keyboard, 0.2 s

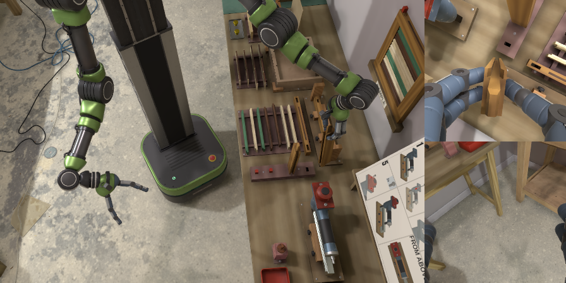R -381 1208 428, 68 56 -48, -61 6 -79, 126, tips 0 -75 146, 12 74 147, -12 74 147. L 359 1142 664, -12 95 -30, -40 23 89, 14, tips 0 15 144, 12 -16 146, -12 -16 146. Base. Camera 1395, -6 87 49, 100 7 0

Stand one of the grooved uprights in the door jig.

L> d2 r5 w11 i1 e12 x14
